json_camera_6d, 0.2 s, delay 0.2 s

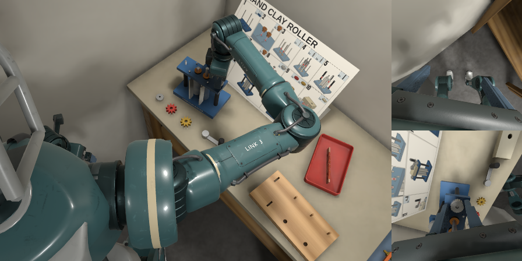R 72 -155 995, -2 45 89, -27 86 -44, 33. L -376 86 1018, -1 29 96, 99 13 -3, 110. Base. Camera 981, 3 -45 -89
{"right": {"position": [0.072, -0.155, 0.995], "rotation": [0.964, 0.249, -0.098, -0.267, 0.859, -0.436], "gripper": 0.033}, "left": {"position": [-0.376, 0.086, 1.018], "rotation": [0.132, -0.949, 0.286, 0.991, 0.130, -0.027], "gripper": 0.110}, "base": [0.000, 0.000, 0.000]}

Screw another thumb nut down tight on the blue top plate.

{"right": {"position": [0.072, -0.153, 0.995], "rotation": [0.822, -0.500, 0.272, 0.568, 0.743, -0.352], "gripper": 0.033}, "left": {"position": [-0.377, 0.086, 1.018], "rotation": [0.133, -0.949, 0.286, 0.991, 0.130, -0.027], "gripper": 0.110}, "base": [0.000, 0.000, 0.000]}
